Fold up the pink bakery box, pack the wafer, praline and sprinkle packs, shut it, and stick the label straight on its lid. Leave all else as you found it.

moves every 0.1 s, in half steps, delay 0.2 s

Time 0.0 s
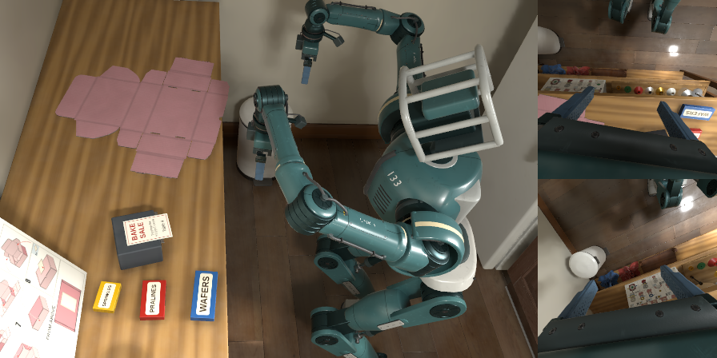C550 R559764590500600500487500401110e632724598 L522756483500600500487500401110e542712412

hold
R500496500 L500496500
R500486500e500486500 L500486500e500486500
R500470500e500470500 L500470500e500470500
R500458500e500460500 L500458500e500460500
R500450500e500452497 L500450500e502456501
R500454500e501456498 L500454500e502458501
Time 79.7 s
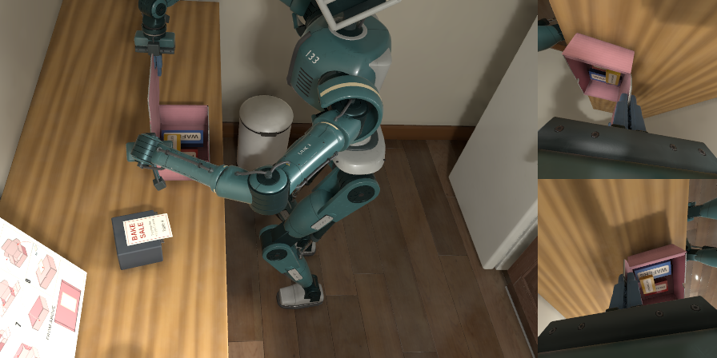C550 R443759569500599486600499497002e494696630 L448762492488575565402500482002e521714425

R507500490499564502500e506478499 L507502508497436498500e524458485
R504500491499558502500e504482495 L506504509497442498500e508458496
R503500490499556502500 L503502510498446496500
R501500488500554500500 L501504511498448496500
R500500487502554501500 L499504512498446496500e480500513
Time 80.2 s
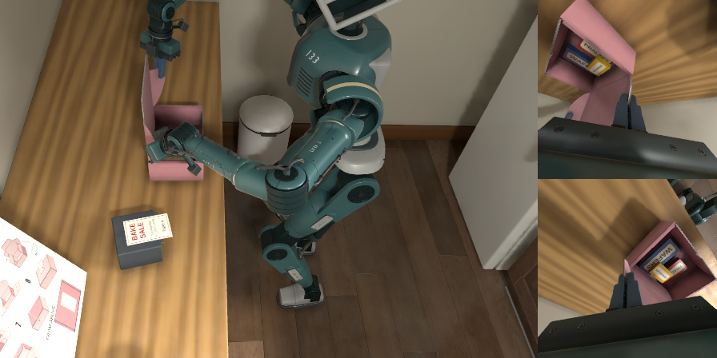C550 R445759567493599488582499443002e496692630 L450762495455575549427500432002e529706420

R502500484499556504500 L499506514498444499500e472530517
R502502481498560509500e502476481 L499508517500438503500e459540527
R503504480497564513500e501468478 L500508520501432508500
R503506480495566519500e501470478 L497510520503434512500
R506510479492562524500e506472479 L498514519504438518500
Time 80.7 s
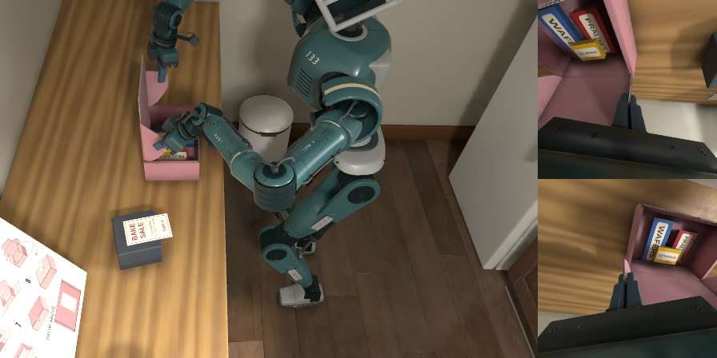C550 R446759562485599494541501409002e496688626 L451763500434573519472500404002e523709424

R508514483490552533500 L503518515507448528500
R511522489491538541500 L507524508506462538500
R515530497492520550500 L510530503503480545500
R519534505497504553500e494504491 L512534497499494550500
R521534506499498550500e480540503 L515534497496500548500
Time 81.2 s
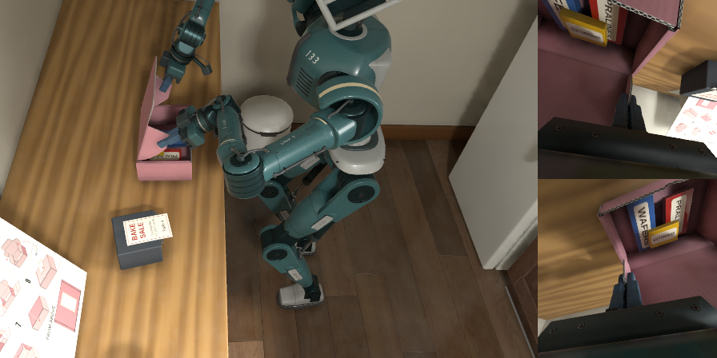C550 R449764557455589498496496400002e497680620 L451767504415551488517505402002e508718439

R520530507502492540500e476562515 L515528494494504538500
R511518509509484522500e487550523 L510518490489514521500
R504506511513482510516e498532526 L505508486487518507500
R502502507509490502500 L502504491492510501500
hold
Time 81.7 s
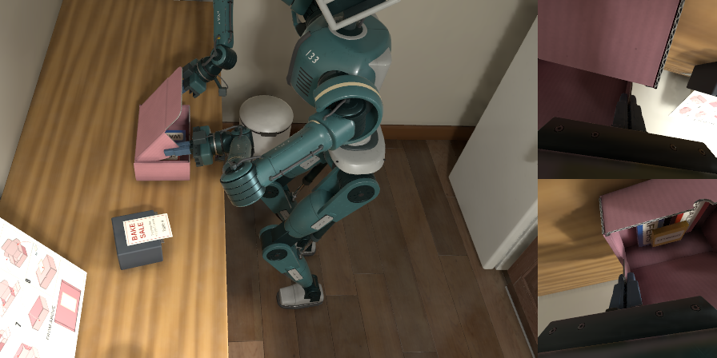C550 R453771559427568494507499400002e493688621 L455773503402519493507502400002e508730441

hold
R512506501e499510504
R552520505e495538514
R574528522500500500522e497552533
R547512566e528556592
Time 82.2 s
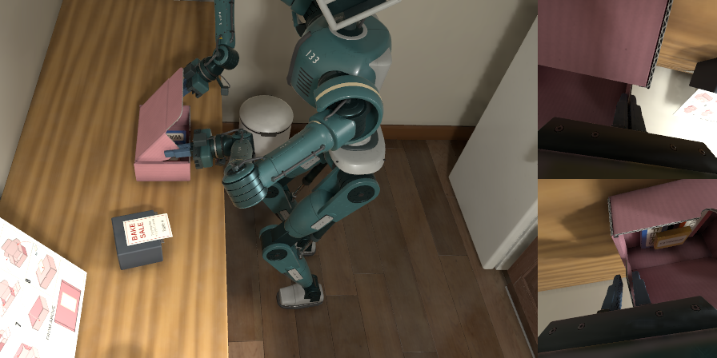C550 R456772560427568494510502400018e493691624 L455774503402519495505499400002e509728439

R508494594504494498540e563546634
R483476578513478493540e578518622
R470458543524460485538e565472573
R460446510530448480500e541434526
R454440490533442477500
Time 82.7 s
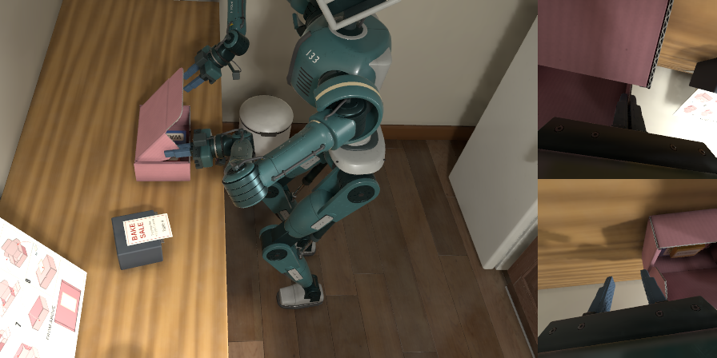C550 R462771577431572491522508403050e504702648 L455774503402519495505499400002e509728439

R454438485534440478500
R454438485533440480500
R456442482531442479500
R459440474533440477500
R470448454533440477500
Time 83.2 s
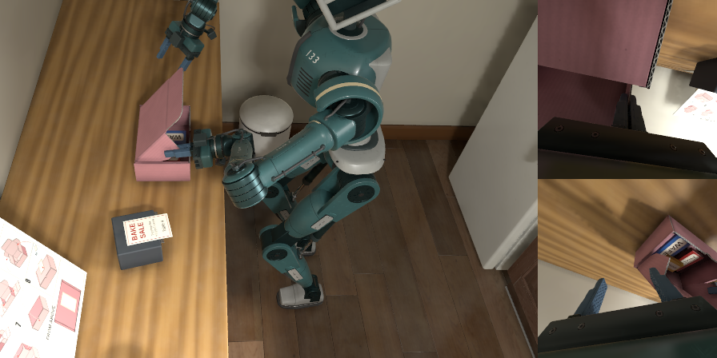C550 R449754574454587483571525435075e509684647 L455774503402519495505499400002e509728439

R481460433530446480500
R492474411525454484500
R503484394520460487500e460494388
R510492389519466489500e469498383
R513494391516470489500e478504385
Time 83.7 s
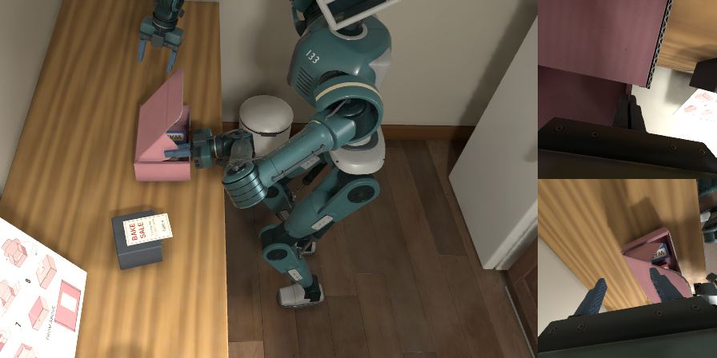C550 R444743556479597491597520485075e499680625 L455774503402519495505499400002e509728439

R521502423510478493500
R532510462505490496500
R534520488503496500500
R531528499
R529538502
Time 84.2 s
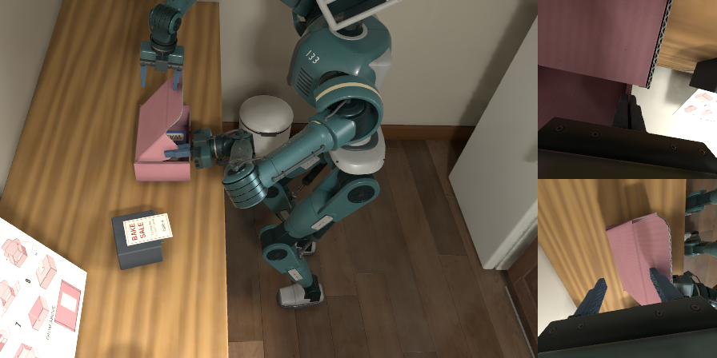C550 R449743536487599499599513506075e494680601 L455774503402519495504499400002e509728439

R523546503
R513552503
R504554501e492516497
R494550501
R487548500500500500486
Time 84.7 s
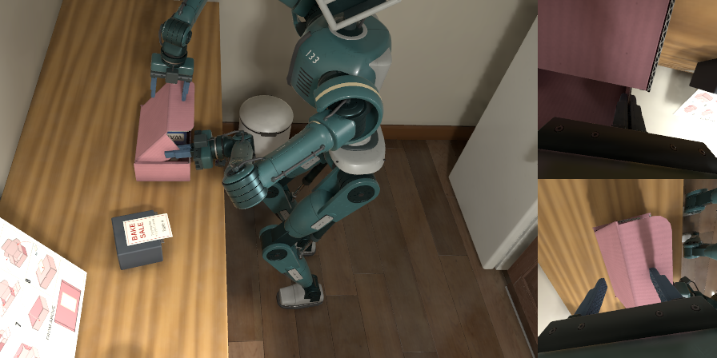C550 R455753536486599499599514507074e493682604 L455774503402517496504499400002e509729439

R482544501
R484538501500500500474
R493526502
R503514502500500503497
R506506502
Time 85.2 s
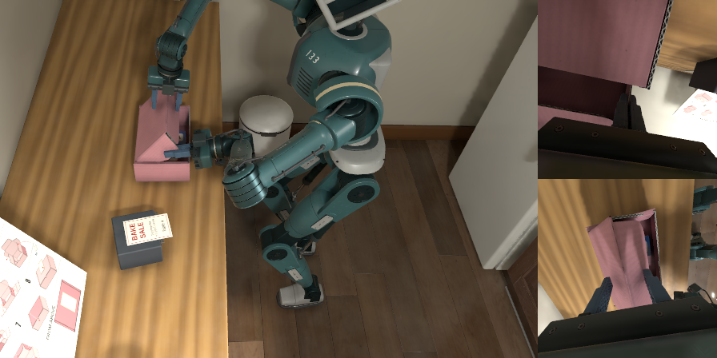C550 R453763536487599499599513507050e491687601 L455774503402519495505499400002e509728439

R506502502 L502500501501500498518
R503500502
hold
R500500500
hold
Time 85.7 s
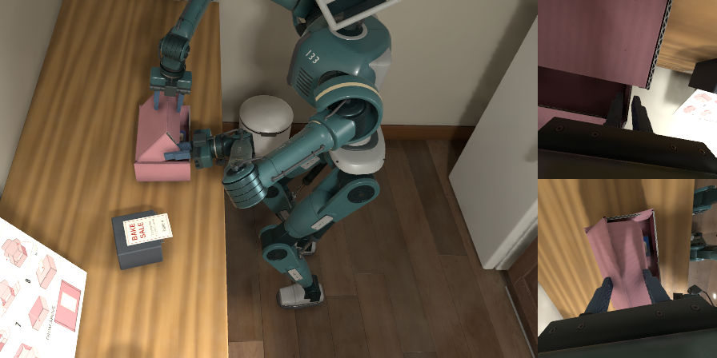C550 R454763536486599499599514508053e491687602 L455774503402519495505499400016e509729439

L517502501
L547504501
L566506503e517536491
L569508502e528552486
L555504497e532546482
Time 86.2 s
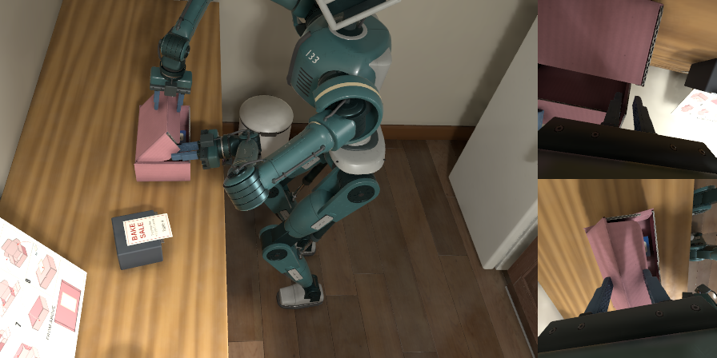C550 R454763536486599499599514507053e491687602 L462774503402519495505499400020e510730439

L533498490e527524478
L513490467e539502459
L502480438e554472436
L497472422
L496468419
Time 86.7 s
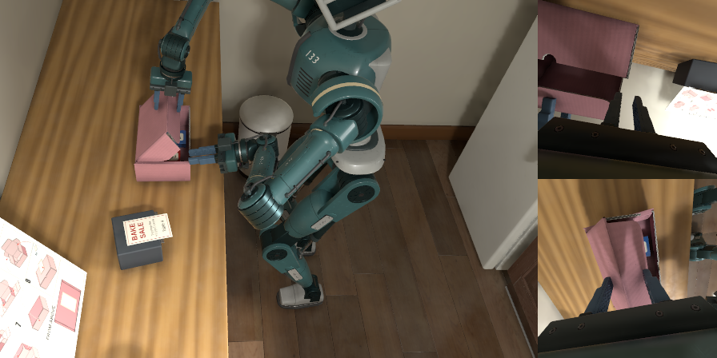C550 R454763536486599499599514507053e491687602 L472773498402519495505499400020e519739432

L497476442
L498490476
hold
hold
hold
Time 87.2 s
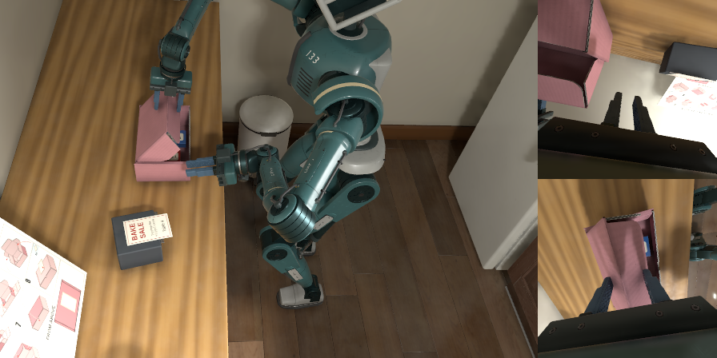C550 R454763536486599499599514507053e491687602 L472767484402519495505499400020e535728418

hold
R507520500497500513500 L497502488485504496510
R514538501498500529500e509478502 L495504476472506494500
R517546501499500537500e511472489 L495502474466504492500
R517548501498498542500e510476477 L495504474466504492500
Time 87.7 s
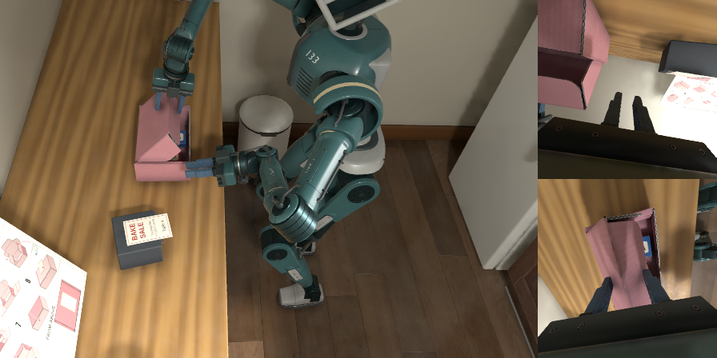C550 R455764536482598498598518507053e491686603 L471768483402520495504495400020e536728417

R517548501496498542500e502494474 L497504475466506492500
R517542501497500530519e491520483 L498504473467506490500e525490487
R526526502500500490500e490524507 L497502475467504490500
R535512504504500452531e492520527 L497500475466504492500
R538512504503498450500e491524521 L498500473466506492500
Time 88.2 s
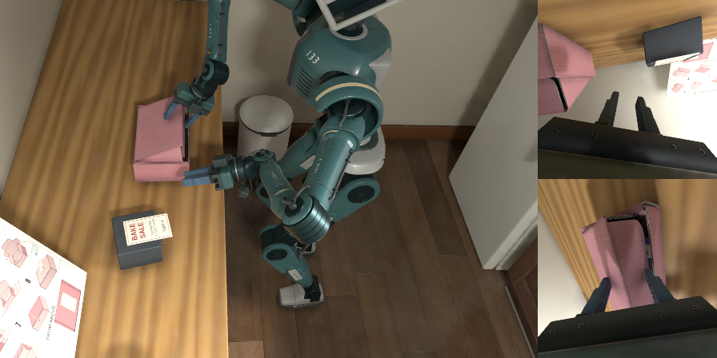C550 R460777537450586496586551506065e492684598 L471769475404527492496461408030e542723414

R536524502502498461500e491526511 L499500474466506492500
R527528501501500476500e492526501 L499500474466504492500
R514528501503500487500 L499500474466504492500e523502493
R507530500 L499498474466506492500
R504530501500500497500 L502498474466506492500
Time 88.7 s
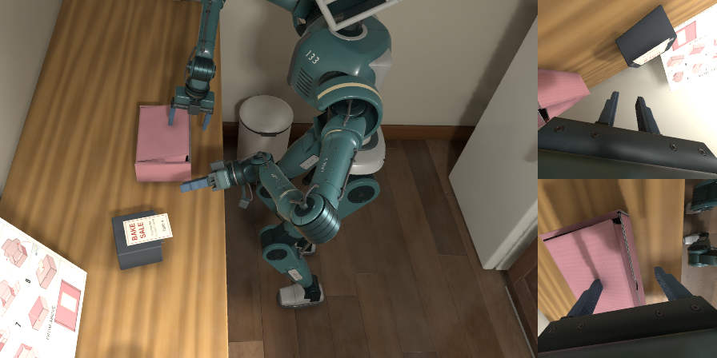C550 R468781537481598498598519507091e490689602 L470768468406531487488433426030e546720412

R504520501 L502498474466504492500
R499504502 L501498476466504492500
R486468502 L499498474466506492500
R468430503501500498460 L498500473466506492500
R440420502500500500460 L501498473468504493500
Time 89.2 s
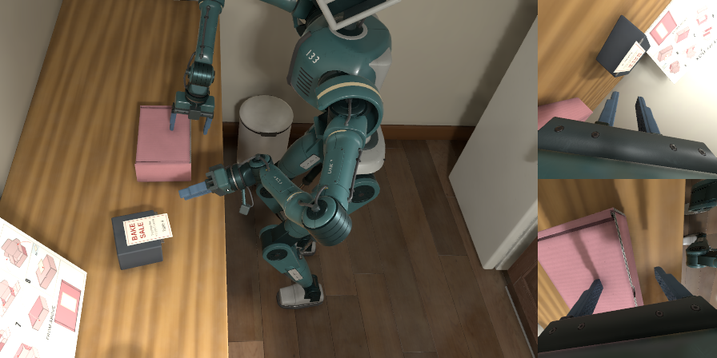C550 R469785537482598498598518508090e489693601 L471768461408534482479416450030e552719410

R420430502500500500460e504488501 L499498474469504491500
R418442502501500498460e501496488 L498500476469504491500
R427450500500500500460e499500484 L499500479472504494500
R452466501500500500460 L499500484482502497500
R474482501502500501460 L500500493491502498500
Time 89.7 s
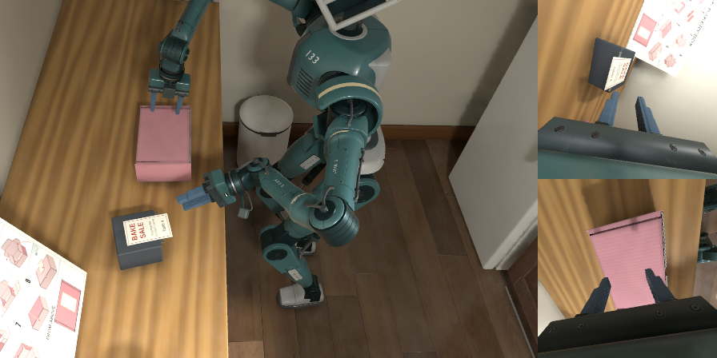C550 R452767538483599498598517508061e490689603 L471768454409535476470407479030e556718409

R490494500500500503460
R497498500499500502466
hold
hold
hold
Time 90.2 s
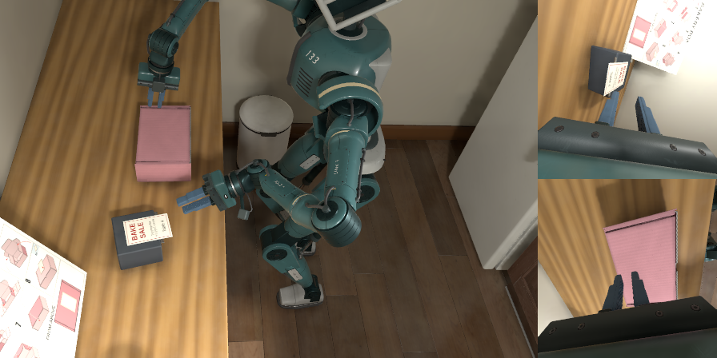C550 R445762538483599498598517508016e490689602 L471768452410534474468406488030e557718409

L492532494496500512500
L483564489493500522500
L476568492493502522500e452544516
L472552491495502516500e464542518
L466534489498500509500
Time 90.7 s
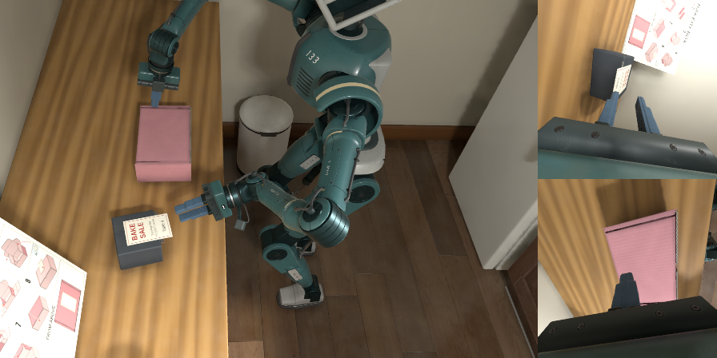C550 R445761538483598498598517508000e490689602 L469775451407526473476403491030e551721410

L459518488500500503470
L469510491
L485504496
R501500498
hold
